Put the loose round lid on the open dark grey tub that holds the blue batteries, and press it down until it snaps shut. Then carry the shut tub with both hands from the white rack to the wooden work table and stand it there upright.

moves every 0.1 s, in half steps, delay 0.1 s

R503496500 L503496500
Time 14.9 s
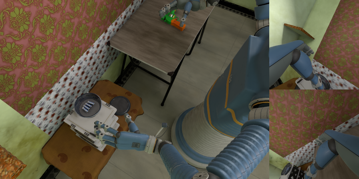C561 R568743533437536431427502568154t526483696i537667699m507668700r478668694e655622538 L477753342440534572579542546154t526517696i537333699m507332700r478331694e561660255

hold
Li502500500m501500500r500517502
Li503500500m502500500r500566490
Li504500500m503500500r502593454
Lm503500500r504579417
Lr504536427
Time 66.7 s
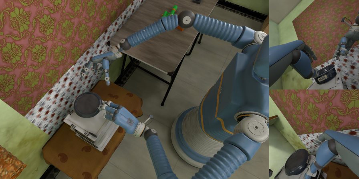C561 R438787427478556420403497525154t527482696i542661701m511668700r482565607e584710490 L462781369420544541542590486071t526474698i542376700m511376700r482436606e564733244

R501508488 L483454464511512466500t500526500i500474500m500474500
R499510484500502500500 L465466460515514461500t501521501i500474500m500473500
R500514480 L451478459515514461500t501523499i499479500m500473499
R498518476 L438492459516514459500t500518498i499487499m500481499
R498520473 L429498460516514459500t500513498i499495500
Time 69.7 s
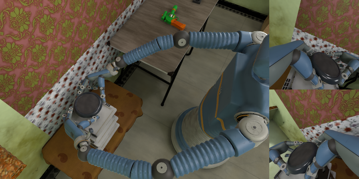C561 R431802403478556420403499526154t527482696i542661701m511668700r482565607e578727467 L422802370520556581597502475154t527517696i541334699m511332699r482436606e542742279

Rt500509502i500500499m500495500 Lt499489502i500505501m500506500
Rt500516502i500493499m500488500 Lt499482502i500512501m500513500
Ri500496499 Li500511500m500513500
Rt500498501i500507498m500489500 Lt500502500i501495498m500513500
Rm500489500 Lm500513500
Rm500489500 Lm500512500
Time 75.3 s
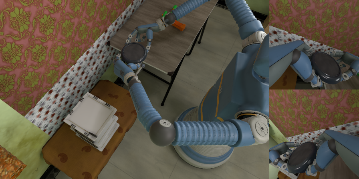C561 R514783504464556425409497541118t526498698i541657700m511628699r482567597e664703565 L499784472531556577592502462123t525505698i541342700m510371700r481431590e537697315

R584500591500500497500e553456500 L579494604t502490501
R584500591e546450496 L579494604500504500500
R584500591500500497500e543452493 L579494604500504500500
R583500589e539456492 L577496603500504500500
R581504585500500497500e530456490 L575498599502504501500
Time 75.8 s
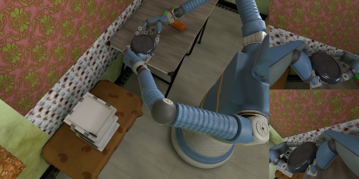C561 R529783522462556426410497544118t526498699i541657700m511628699r482567597e681697566 L514784491533556576591501459123t525505698i541343700m510371700r481431590e539692337

R574514578e521470493 L567510590502504501500
R564526567e510488497 L558524578502504501500
R549542551501498498500e500510503 L546540561
R534552531 L533548543
R522554514 L519550525
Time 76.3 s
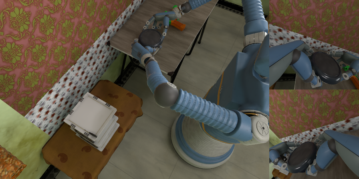C561 R542788538461556427411498546118t526499699i541657700m511628699r482567597e689696567 L526789507535557575590502457123t525505698i541343700m510371700r481431590e542695353

R513548503 L510546513
R505536496 L504534505
R505526494 L500524503
R503514492 L500512503t504490502m501503499
hold
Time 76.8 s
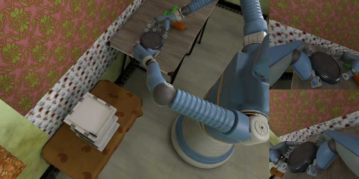C561 R544797540461556427411498545118t526499699i541657700m511628699r482567597e688701568 L528798509535556575590502456123t525505698i541343700m510371700r481431590e541702355

L500498503500500500500
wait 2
R502498494
R502500494 L500498503
R503504492 L500502503
R503512492 L502510501
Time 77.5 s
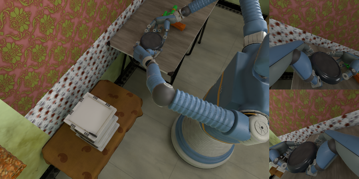C561 R544799540462556427411498545118t526499699i541657700m511628699r482567597e687701568 L528799510535557574590502456122t525506698i541343700m511371699r481431590e541703355

R503518492e479524504 L502516501
R503520492 L502518501
R503518492 L500518503
R503512492 L500510503
R502506494 L500504503
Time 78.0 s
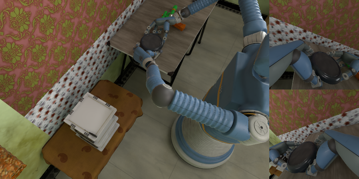C561 R544803540462556427411498545118t526499699i541657700m511628699r482567597e687705569 L528803509535557574590502456122t526506698i541343700m511371699r481431590e540707355

R503502492 L500500503
hold
hold
hold
R502496497t501500500i501500500m500501500r500499501 L498496499t501495501i500501500m500501500
R506496499t501495500i500503500m501515502r500499504 L496496495t499500500i500499500m499500500
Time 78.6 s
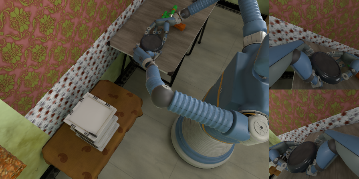C561 R544804540462556427411498545118t526499699i541657700m511629699r482566597e687705569 L528804509536557574590502456122t526506698i541344700m511372699r481431590e540707355

R506496505t501492500i500507499m501529501r500499508 L493496489t500502500i500498500m500498500
R509496512t500487498i500503500m500533499r500499508 L492496484t500503500i500497500m500497500
R514494521i500501500m500522498 L488494476t500504500i500501501m501495500
R518494529i500502500 L486492469t500509499i500493499m500483500r500502506
R523490538t500498500r500500501e496496499 L480488457t500508499i500494499m500472501r500502508
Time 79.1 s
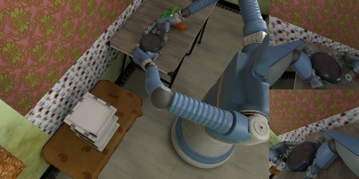C561 R546803543462556426411498545153t526485697i541663700m511665699r482565606e687704568 L526804506535556575590502457134t526512697i542340701m511364699r481432592e539707352

R526484548e494490498 L476484449i500494498m500471500r501502508
R530466553e489464491 L474466442t501500500i500498499r501501508
R530446553e483446487 L474446442r501502508
R526424545e486432482 L476424449i500501500
R522414540e488432480 L480414457m500499500r500501503
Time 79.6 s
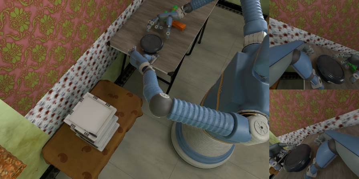C561 R552795555461556427411498545154t526485697i541665699m511665699r482565607e690697567 L521795494535556575590502457154t527516697i542335699m511335699r482435606e537702340

R520418530e479434478 L486420466
R514430524e469438478 L488432473
R511448516e468454483 L492450481
R505464509e471472488 L494464488
R505480504e476488494 L499480492
